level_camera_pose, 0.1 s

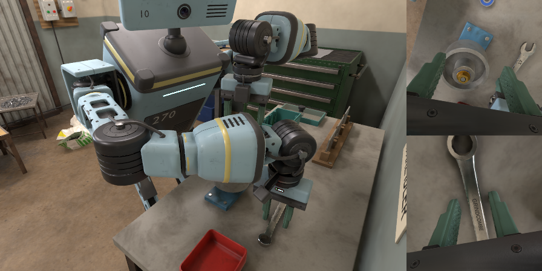R 165 451 388, 1 100 0, -86 0 51, 36. L 99 286 549, 0 100 1, 92 0 -39, 70. Base. Camera 1323, -1 50 86, 100 1 0
R541613347501600500414500551036 L525571387500600501592500461070 B500500500

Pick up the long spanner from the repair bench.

R541613347500600499414501551000
